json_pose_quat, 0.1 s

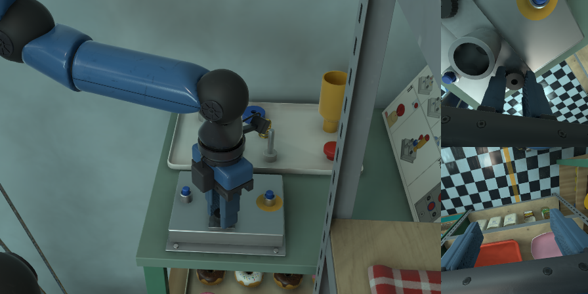R 341 -310 161, 0 0 -100, 0 100 0, 94. L 461 109 61, 0 0 -100, 66 -75 0, 26. Base. Camera 518 -504 682, -7 78 -62, 100 9 -1
{"right": {"position": [0.341, -0.310, 0.161], "rotation": [0.000, 0.000, -1.000, 0.000], "gripper": 0.094}, "left": {"position": [0.461, 0.109, 0.061], "rotation": [0.000, 0.936, 0.351, -0.001], "gripper": 0.026}, "base": [0.000, 0.000, 0.000]}

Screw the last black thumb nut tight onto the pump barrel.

{"left": {"position": [0.460, 0.108, 0.061], "rotation": [0.000, 0.995, 0.101, -0.002], "gripper": 0.000}}
